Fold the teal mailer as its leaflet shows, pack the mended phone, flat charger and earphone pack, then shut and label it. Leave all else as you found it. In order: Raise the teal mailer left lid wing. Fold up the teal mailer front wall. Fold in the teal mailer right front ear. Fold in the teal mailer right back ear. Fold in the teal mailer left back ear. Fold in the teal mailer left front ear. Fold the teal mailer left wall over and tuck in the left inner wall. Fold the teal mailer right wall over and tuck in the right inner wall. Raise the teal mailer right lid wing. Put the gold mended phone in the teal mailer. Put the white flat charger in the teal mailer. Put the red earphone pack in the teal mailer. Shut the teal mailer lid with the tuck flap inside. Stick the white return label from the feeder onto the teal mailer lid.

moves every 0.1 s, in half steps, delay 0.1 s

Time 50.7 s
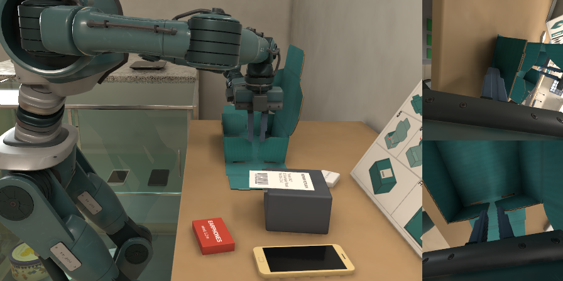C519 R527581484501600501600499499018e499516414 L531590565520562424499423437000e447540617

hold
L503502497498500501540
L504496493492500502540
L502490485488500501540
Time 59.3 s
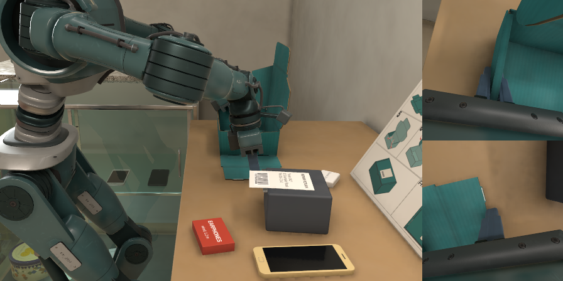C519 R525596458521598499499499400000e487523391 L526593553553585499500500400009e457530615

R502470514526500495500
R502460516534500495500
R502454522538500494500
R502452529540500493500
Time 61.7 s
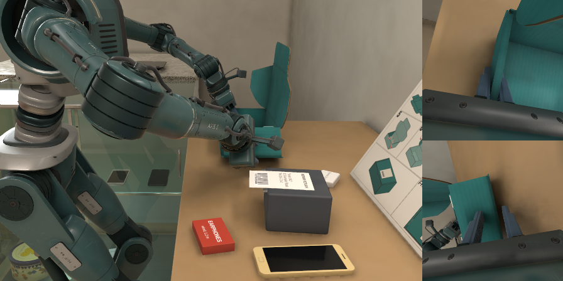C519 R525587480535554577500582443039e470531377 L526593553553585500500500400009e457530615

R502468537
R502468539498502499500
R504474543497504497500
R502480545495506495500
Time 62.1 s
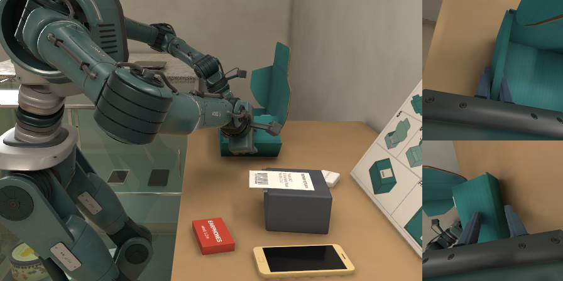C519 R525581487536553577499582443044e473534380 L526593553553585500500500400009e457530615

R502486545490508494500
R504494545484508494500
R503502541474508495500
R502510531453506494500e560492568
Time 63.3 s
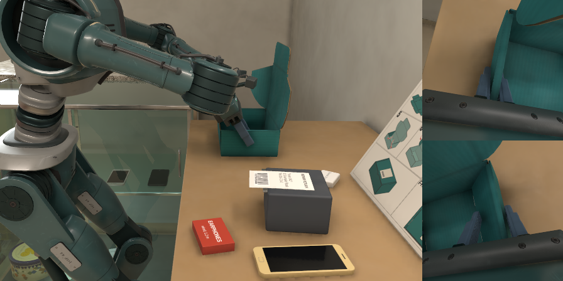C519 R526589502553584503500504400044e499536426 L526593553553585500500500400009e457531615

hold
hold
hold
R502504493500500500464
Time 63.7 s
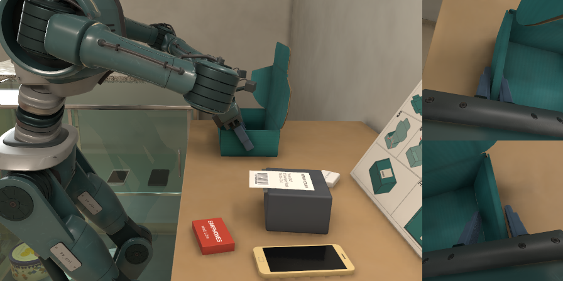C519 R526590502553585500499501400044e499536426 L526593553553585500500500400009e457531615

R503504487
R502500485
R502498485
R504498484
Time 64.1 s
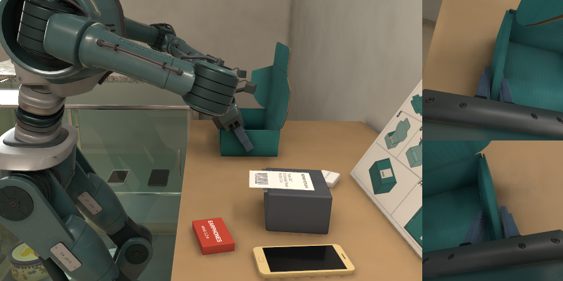C519 R525591500553585501500501400026e498536424 L526593553553585499500499400009e457531615

R505502486
R505502495
hold
R505502496498502501500
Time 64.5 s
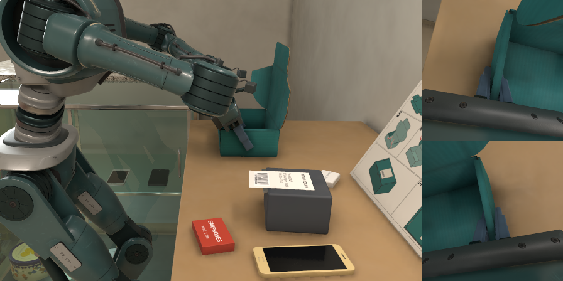C519 R525590498553585501500501400010e498536422 L526593553553585499500499400009e457531615

R505502496498502501497
hold
R506512498 L497528505
R504522499 L497532503
R504532499 L499536502
R504542501 L499540502e503508495
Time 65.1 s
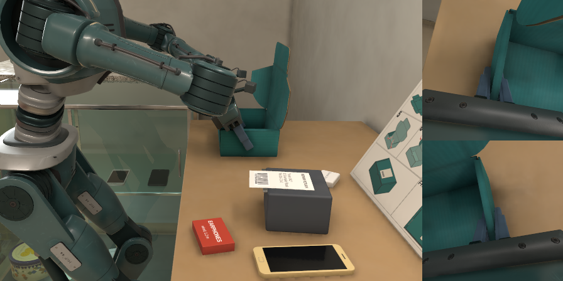C519 R525590498554584500500500400010e498536423 L526593553553585499500500400009e457531615

R504550501
R505554503
R502548501
hold
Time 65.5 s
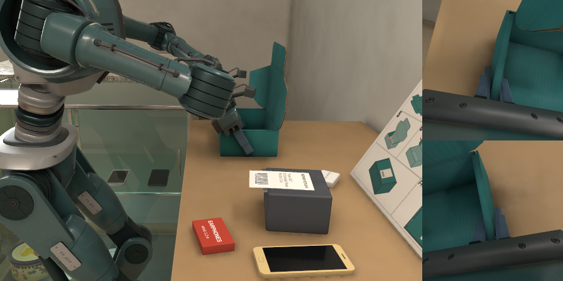C519 R525593498554584500500500400010e497538423 L526593553554584500500500400009e457530615

hold
hold
hold
hold
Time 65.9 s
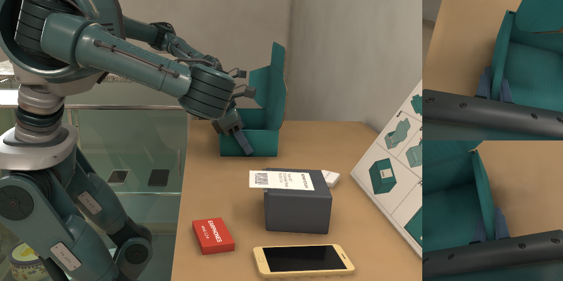C519 R525593498554584500500500400009e497538423 L526593553554584500500500400009e457530615

hold
hold
R505538503501502502513
R505530503 L497534505
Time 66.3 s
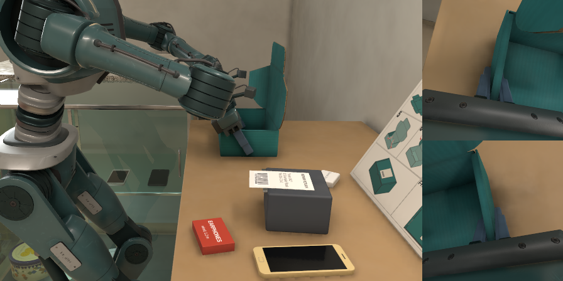C519 R525594498553585500500500400012e497538423 L526593553554584500500500400009e457530615

R505518503 L497528505
R507506502e503496503
R509494504
R507474504
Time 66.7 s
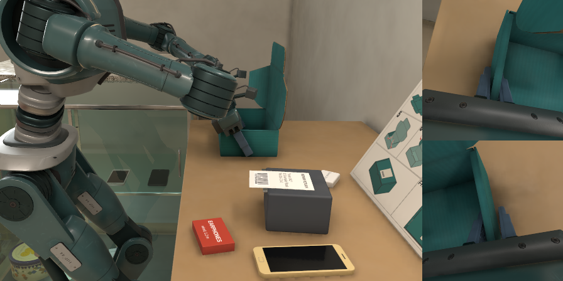C519 R525593498552586500500500400022e498537423 L526593553554584499500499400009e457530615

R501452504499500498500 L497526505
R494430502501498502500
R493422498504500505500e507462488
R503430481518500505500e495466445
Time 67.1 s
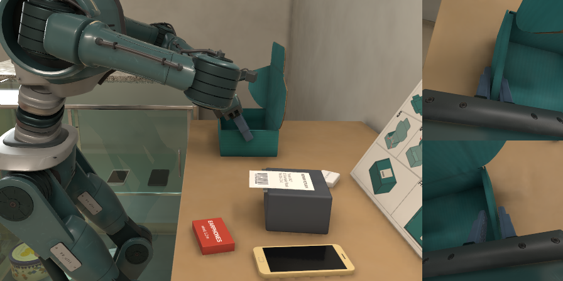C519 R524579498551586501500501400022e499531422 L526593553554584499500499400009e457530615

R517442458537498506500
R527454441550498507500
R532460435557498505500
R534462435560498506500
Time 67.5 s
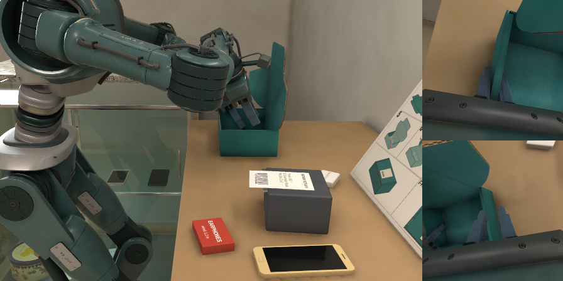C519 R528569488546584527500530405022e493529403 L526593553554584499500499400009e457530615

R540464435557498505500
R555472452545498504500
R569480473530498502500e480494481
R577490501516500500500e516496514
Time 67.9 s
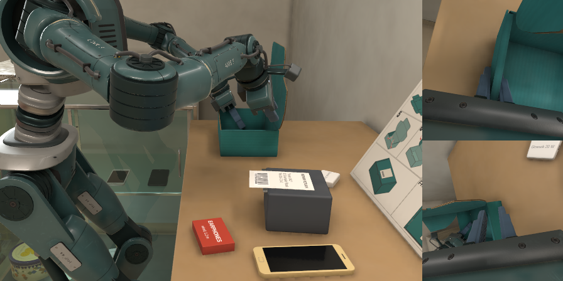C519 R540561476542569559500565424022e475529380 L526593553554584499500499400009e457530615

R574500527e540506541
R548504555
R516504566
R478502539
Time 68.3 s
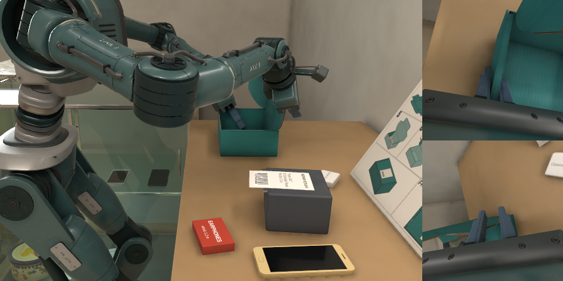C519 R550560485543567561500567426022e484531390 L526593553554584499500499400009e457530615

R450502506
R438502503
R439502521
R449502541
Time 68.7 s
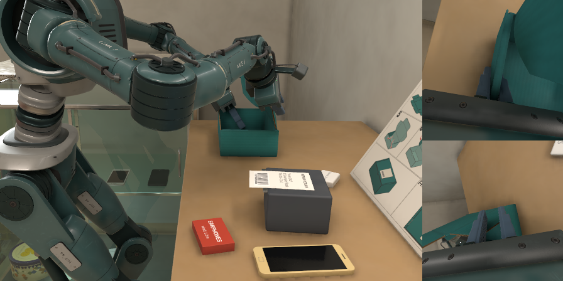C519 R539560487543567561500567426022e482531387 L526593553554584499499499400009e457530615

R464504556
R485504564e533506545
R507504569501498502500
R528504565
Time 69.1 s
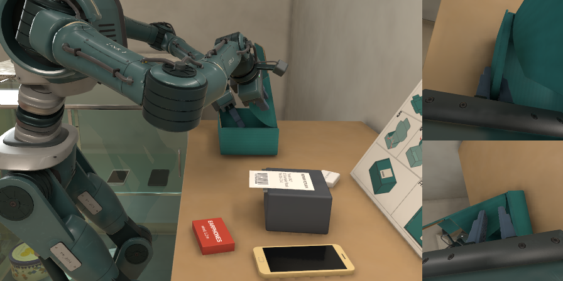C519 R534560499543567561500567426022e487533395 L526593553554584499500499400009e456530615

R541506559 L498526501
R552508552
R558504536
R542504517
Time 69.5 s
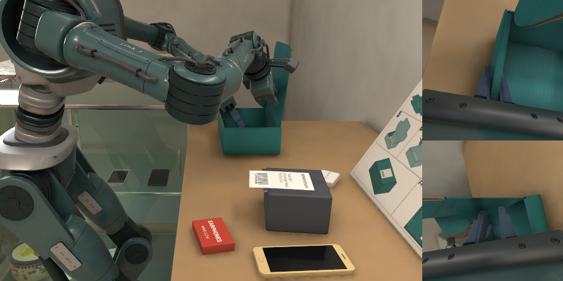C519 R544560509543567561500567426022e493534406 L526593554553585500502499400010e457530615

R522502506
hold
hold
hold
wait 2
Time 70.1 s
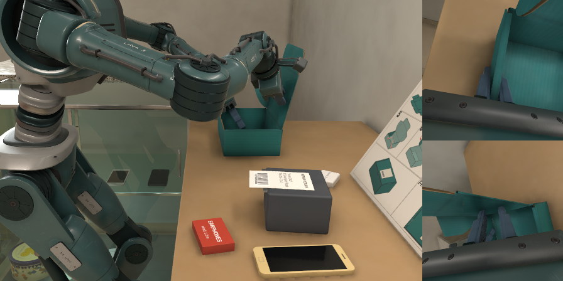C519 R546560510543567561500567426022e494534407 L526593554553585501502500400009e457530615

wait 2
R467500484498496501540 L501518498501502502540
R429498468497492503540e477492448 L506510498501500502540
R411498454493492504540e471488440 L512500499500498500540
R411502442490492507540e466484437 L512488499499498498539
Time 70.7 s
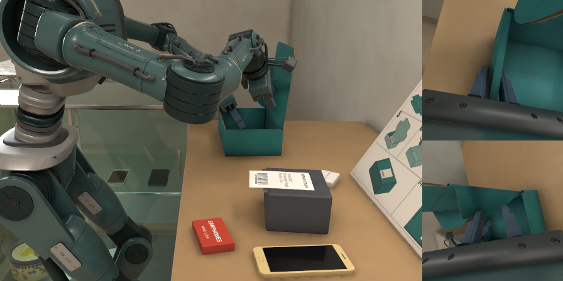C519 R534560503539569561503565424044e490533398 L527593554552585502503500400030e458530614

R435506423484492511540 L504454499500500500500
R465508404481492514534 L492424500499500502500
R488510391481492516500 L483414507499500504500
R503512383480492518500 L474422520500500506500
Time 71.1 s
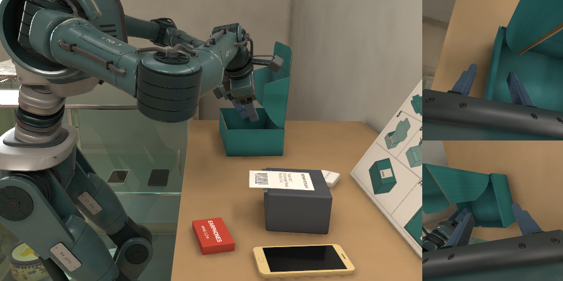C519 R525561483529579553501555417080e480527384 L526579554551586502503500400060e457524616

R511512381480492518500 L462440542499500511500
R509512383480494516500 L455454562495500512500e434464537
R509512383480494516500 L473458576487500512500
R509510383480494516500 L497460580480502512500
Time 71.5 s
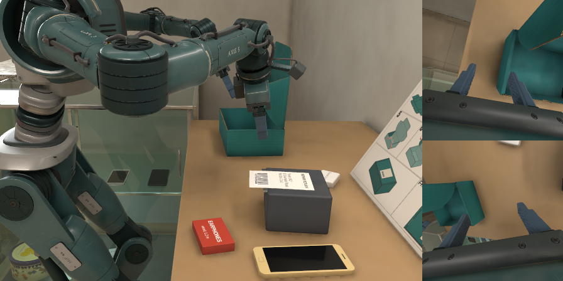C519 R527563460518588543500544410087e473524377 L518568565544590499503497400060e448518622

R509512383480494516500 L516460581475502509500
R511512383480492516500 L523460577475500507500
R511512383480492516500e487484489 L515476548483500505500
R509512383480494516500 L504492515
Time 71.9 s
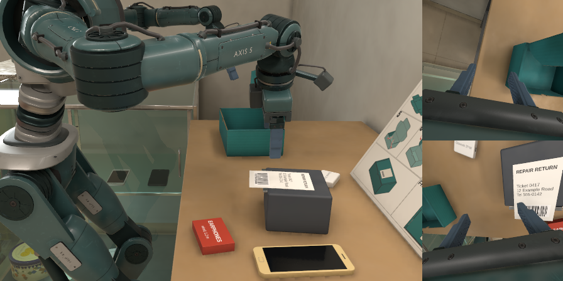C519 R529566434505595530500530405087e467521372 L522559582539590483503480402060e435515627

R509512383480494516500 L500500500
R509512381478494517500
R509514383478494517500
R510514385480494516500
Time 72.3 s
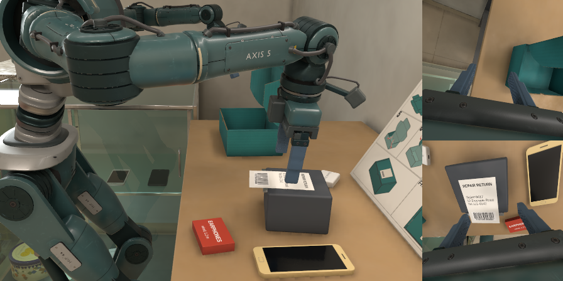C519 R531568405490599513502513401087e466519372 L522559582538590481503479402060e434515627

R510520393481494514500
R509528406482494511500
R507544434486496508500e515506510
R504562462491498505500e513510509
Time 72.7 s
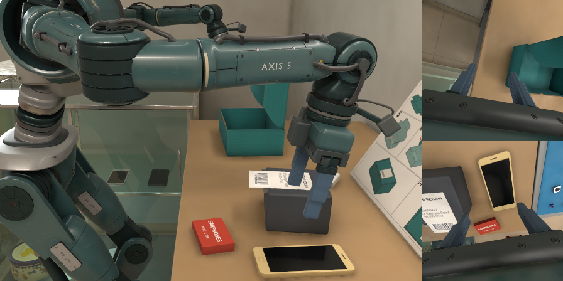C519 R533574385480598501505502400087e469520374 L522559582538590482503479402060e434515627

R503576482
R501578496498500501500
R500548500
R501516502
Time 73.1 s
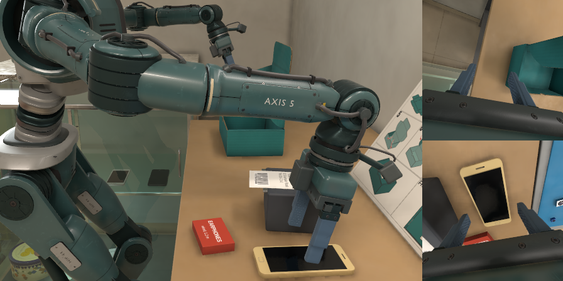C519 R533588383478598499506501400087e471523375 L522559582538591482503479402060e434514627

hold
hold
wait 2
R499498498
hold
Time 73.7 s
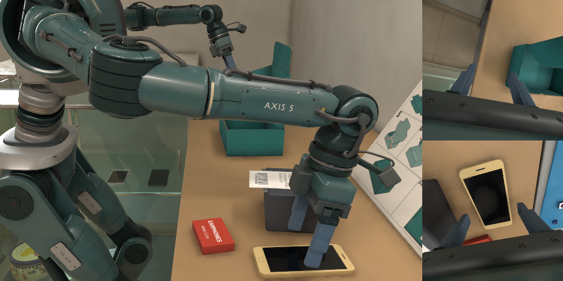C519 R533589383479598499506501400087e471524375 L522559582538591482503479402060e434514627

R499498498 L498500501
hold
hold
hold
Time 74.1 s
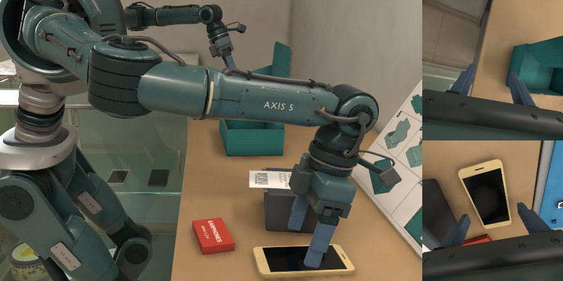C519 R533589383479598499506501400087e470524375 L521559582538590482503479402060e434514627

R503522503500498500500
R505540505500496500500
R503538503500496500500
R501524502
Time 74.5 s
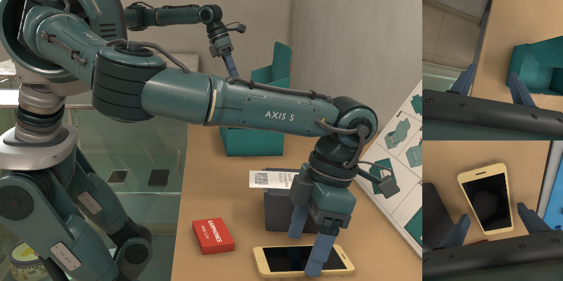C519 R534594383479598499508501400087e471525376 L521559582538591482503479402060e434514627

R500512500
hold
hold
R500500500500500500479
hold
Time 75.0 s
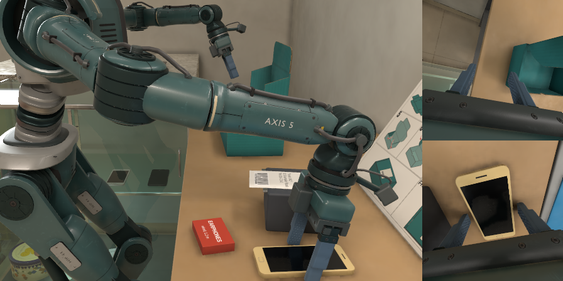C519 R534596383479598499508501400087e472527377 L521559582538591482503479402060e434514627

hold
hold
hold
hold
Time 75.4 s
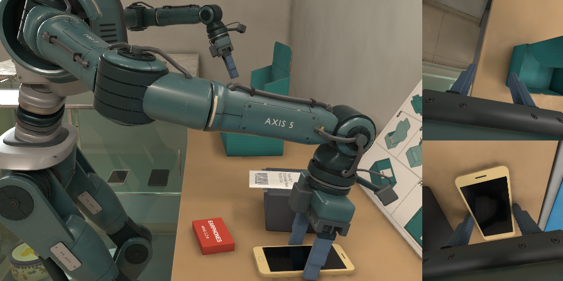C519 R534596383479598499508500400070e472527377 L521559582538591482503479402060e434514627

R500500500500500500494
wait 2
R500470500
R500438500
R499414504500498500500
R496408516500494500500
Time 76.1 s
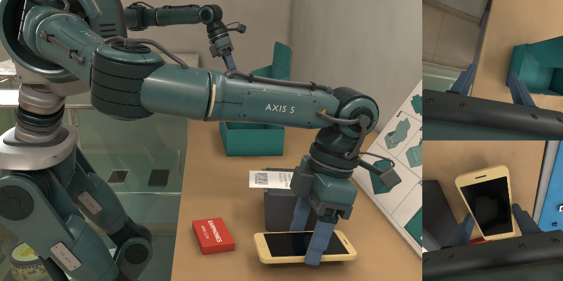C519 R534587383479598499508500400070e471524376 L521559582538591482503479402060e434514627

R491424536500488500500e493470491
R485448558500482500500
R481470582501474502500
R477486596501468502500
